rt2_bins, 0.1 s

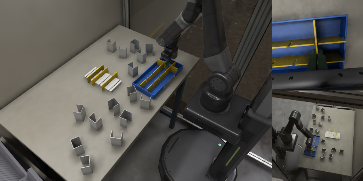R 397 -101 45, -1 -1 -100, -7 -100 1, 2. Base. Camera -22 839 960, 38 -54 -75, -82 -57 0

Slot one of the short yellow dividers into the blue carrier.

0 128 128 127 128 128 128 255 128 128 128
